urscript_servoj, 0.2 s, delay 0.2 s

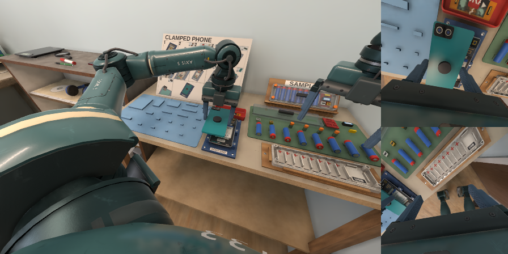R joints 111 2 -90 66 -70 99 -115, 479 38 175, 0 0 -100, 0 -100 0, 110. L joints 97 64 -88 106 -85 97 -108, 436 310 69, 0 0 -100, 49 -87 0, 75. Torso joints 242. Base. Head 48 40. Camera 86 63 380, 51 57 -64, 74 -67 0
servoj([1.9452, 0.0433, -1.5776, 1.1599, -1.2293, 1.7260, -1.9994]) # right
rq_move(0) # right
servoj([1.6908, 1.1103, -1.5286, 1.8541, -1.4789, 1.7003, -1.8763]) # left
rq_move(81) # left
set_torso([0.242])
set_base([0.000, 0.000, 0.0000])
set_head([0.8388, 0.6992])

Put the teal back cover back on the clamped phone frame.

servoj([1.9446, 0.0440, -1.5777, 1.1608, -1.2293, 1.7255, -1.9992]) # right
servoj([1.6576, 1.0355, -1.5310, 1.8482, -1.4990, 1.6612, -1.8362]) # left
rq_move(104) # left
set_base([0.000, 0.000, 0.0002])
